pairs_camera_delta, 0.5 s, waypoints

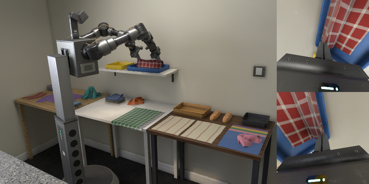R 191 -301 2313, 41 56 72, 39 -82 41, 2. L 7 -327 2437, 40 56 72, -40 82 -42, 2. Base. Camera 1645, -6 -96 -29

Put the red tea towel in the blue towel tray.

R: position x=-7 y=+17 z=-8 grip=-2 | L: position x=-8 y=+17 z=-7 rotation rx=+0.1 ry=+0.0 rz=+0.0 grip=-2 | base forward=+0 left=+0 turn_left=+0.0
